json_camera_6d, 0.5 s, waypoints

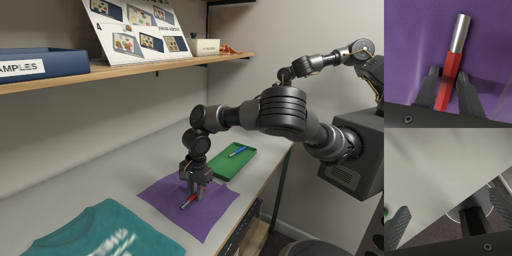R 465 -73 1127, -1 92 39, 90 -16 40, 110. L 11 235 751, -1 92 39, -79 -25 57, 26. Camera 527, 1 -92 -39
{"right": {"position": [0.465, -0.073, 1.127], "rotation": [-0.434, -0.357, 0.827, 0.901, -0.163, 0.402], "gripper": 0.110}, "left": {"position": [0.011, 0.235, 0.751], "rotation": [-0.618, 0.301, -0.726, -0.786, -0.247, 0.567], "gripper": 0.026}}

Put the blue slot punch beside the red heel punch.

{"right": {"position": [0.464, -0.073, 1.126], "rotation": [-0.434, -0.357, 0.827, 0.901, -0.163, 0.402], "gripper": 0.110}, "left": {"position": [0.022, 0.190, 0.754], "rotation": [-0.618, 0.300, -0.726, -0.786, -0.248, 0.567], "gripper": 0.026}}
